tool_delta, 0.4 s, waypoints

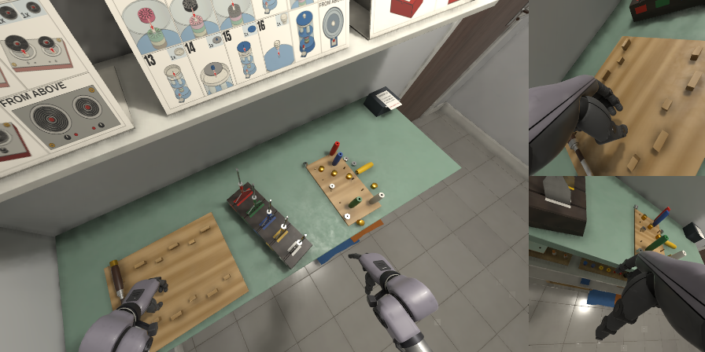R 331 780 10, 2 98 -21, -14 21 97, 71, tips 15 -12 123, 26 104 124, 5 44 74, -11 40 66, -27 38 60. L -340 778 -63, 3 98 -21, 7 -21 -98, 26, tips 15 -26 124, 22 -68 126, 5 -68 126, -11 -40 66, -27 -38 59. Base. Camera 851, 0 90 44, 100 0 0

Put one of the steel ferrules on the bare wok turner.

R499499500500500500501t500500500i500500500m500500501r500500500l500500500 L501501500500500500501t500500500i500500500m500500500r500500500l500500499 B454447623
